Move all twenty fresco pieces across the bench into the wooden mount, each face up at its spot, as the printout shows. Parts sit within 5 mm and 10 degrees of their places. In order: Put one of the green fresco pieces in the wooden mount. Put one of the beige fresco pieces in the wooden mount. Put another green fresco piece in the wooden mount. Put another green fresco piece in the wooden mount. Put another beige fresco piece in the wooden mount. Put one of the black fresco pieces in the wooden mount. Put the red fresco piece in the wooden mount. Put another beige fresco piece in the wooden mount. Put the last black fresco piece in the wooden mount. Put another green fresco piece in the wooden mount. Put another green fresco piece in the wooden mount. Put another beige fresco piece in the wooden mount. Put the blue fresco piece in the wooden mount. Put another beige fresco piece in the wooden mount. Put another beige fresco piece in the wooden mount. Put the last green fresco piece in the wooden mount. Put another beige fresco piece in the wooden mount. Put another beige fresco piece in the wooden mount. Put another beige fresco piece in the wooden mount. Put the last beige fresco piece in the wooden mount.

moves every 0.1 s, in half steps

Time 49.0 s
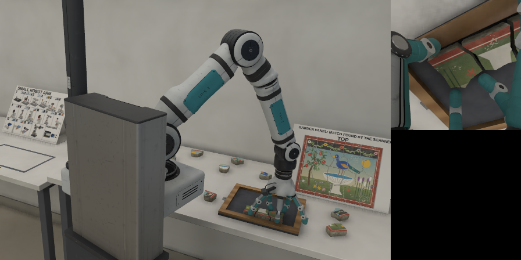C519 R587673530500600499522501598064t500458647i602467638m523532647r476532647l399467638e536526509

R525450492500492500500t500505499i515495489m498496499r504496499l485495490
R551458486500486500500t500501500i506498495m500500499r501500500l493498495
R575472480500476500500t500501500m499500500r501499500
R591484477500468500500m501502500r499501500
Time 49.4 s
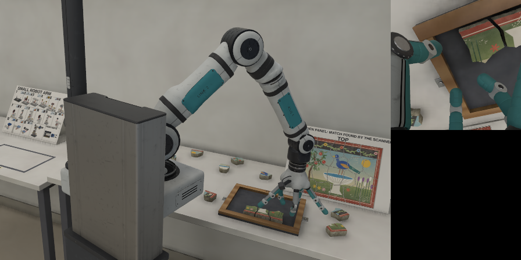C519 R600666527500600499508501600060t500461646i612464630m522530646r478530647l388464630e536525505

R596494475500466500500r499501500
R596500473500466500500l498499498
R594504473500466500500l498499498
R592504475502466498500
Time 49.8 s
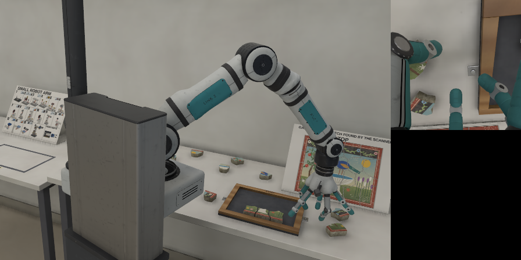C519 R621666522499600500482500598062t500461646i612464631m523531646r477531647l387463629e546535503

R585504478502466498500
R573504480500468498500
R555504486500474498500
R537500489500482498500
